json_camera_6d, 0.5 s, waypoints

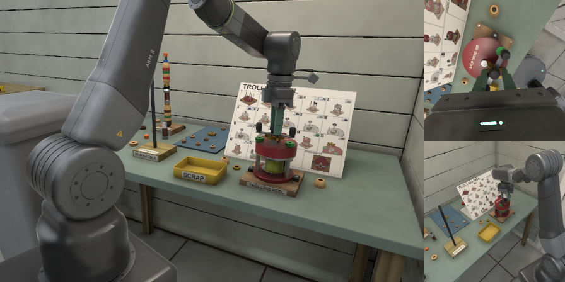R 182 -36 830, -2 94 33, 6 33 -94, 33. Base. Camera 417, 2 -94 -33
{"arm": {"position": [0.182, -0.036, 0.830], "rotation": [0.998, -0.001, 0.058, 0.055, 0.329, -0.943], "gripper": 0.033}, "base": [0.000, 0.000, 0.000]}

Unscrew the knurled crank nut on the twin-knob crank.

{"arm": {"position": [0.182, -0.036, 0.830], "rotation": [0.422, 0.306, -0.854, -0.906, 0.127, -0.403], "gripper": 0.033}, "base": [0.000, 0.000, 0.000]}
